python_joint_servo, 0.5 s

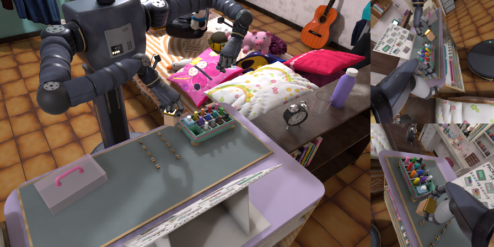R joints 89 30 -94 127 50 -76 75, 436 -3 120, 1 0 -100, 89 45 0, 41, tips 15 18 125, 24 74 125, 7 74 125, -10 41 61, -21 40 55. L joints 70 89 -67 112 121 -71 -57, 401 350 160, 0 1 -100, -26 97 1, 24, tips 15 -27 124, 24 -66 125, 6 -66 125, -10 -40 66, -21 -39 60. Torso joints 679. Base. Camera 1075 -532 831, -53 51 -68, 67 74 3
right.servo_j([1.545, 0.524, -1.632, 2.213, 0.880, -1.330, 1.316])
right.gripper.move(0.041)
right.move_thumb(0.015, 0.018, 0.125)
right.move_index(0.024, 0.074, 0.125)
right.move_middle(0.007, 0.074, 0.125)
right.move_ring(-0.010, 0.041, 0.061)
right.move_little(-0.021, 0.040, 0.055)
left.servo_j([1.221, 1.555, -1.166, 1.951, 2.109, -1.241, -0.991])
left.gripper.move(0.024)
left.move_thumb(0.015, -0.027, 0.124)
left.move_index(0.024, -0.066, 0.125)
left.move_middle(0.006, -0.066, 0.125)
left.move_ring(-0.010, -0.040, 0.066)
left.move_little(-0.021, -0.039, 0.060)
torso.move(0.679)
base.move(0.000, 0.000, 0.000)

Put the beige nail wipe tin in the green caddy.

right.servo_j([1.616, 0.335, -1.547, 1.991, 0.979, -1.570, 1.542])
right.gripper.move(0.026)
right.move_thumb(0.016, 0.027, 0.123)
right.move_index(0.024, 0.068, 0.124)
right.move_middle(0.007, 0.070, 0.124)
right.move_ring(-0.010, 0.042, 0.057)
right.move_little(-0.021, 0.041, 0.052)
left.servo_j([1.216, 1.555, -1.170, 1.951, 2.107, -1.234, -0.995])
left.move_little(-0.021, -0.039, 0.059)
torso.move(0.683)
